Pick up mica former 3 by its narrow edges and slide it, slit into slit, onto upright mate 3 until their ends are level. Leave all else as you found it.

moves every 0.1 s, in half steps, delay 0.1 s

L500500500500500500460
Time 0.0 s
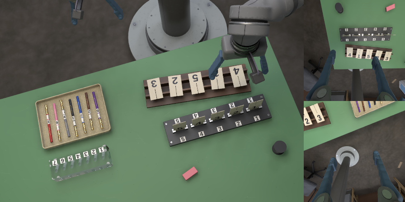C569 R432757412500600500400500492124e368693466 L532752361500600500400500492124e590703419

R492500503 L488506501496500500460
R479500510 L471514503490498499460
R462500516 L443526505478498497460
R449500522 L417540506468496494460
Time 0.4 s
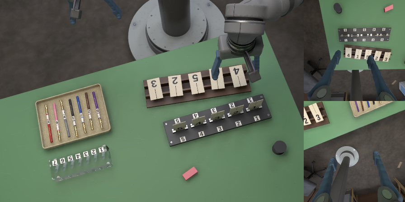C569 R430757413500600500400500492124e367693467 L529753362501600496400500492084e589704419

R447500522 L394548510460496493466
R456500519 L382554510457494493500
R472500513 L378554510454494495500
L378558510454494495500
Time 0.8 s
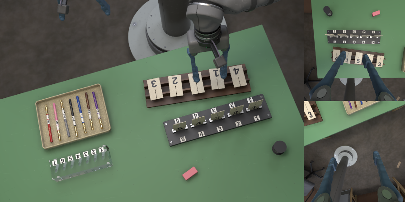C569 R422757417500600500400500492124e360693473 L511762363505596473401502488050e584710416

L378556512454494495500e408574475
L378556512454494495500
L380552512454496495500
L386548511456496495500
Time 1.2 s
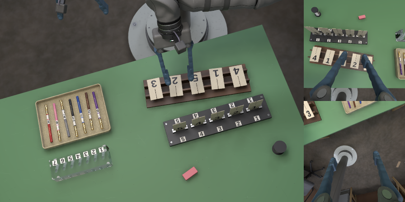C569 R421757417500600500400500492124e359693474 L489772366510585448401502484050e568722412

L406540509464496496500
L431530508472498497500
L459518503482498498500
hold
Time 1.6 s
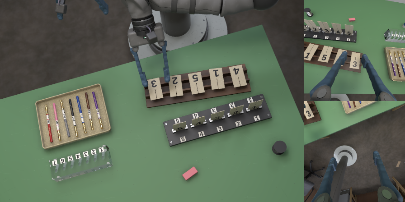C569 R421757417500600500400500492124e359693474 L473779367513572432402500482050e549734411

hold
L500500500
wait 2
L500508498
L501518492
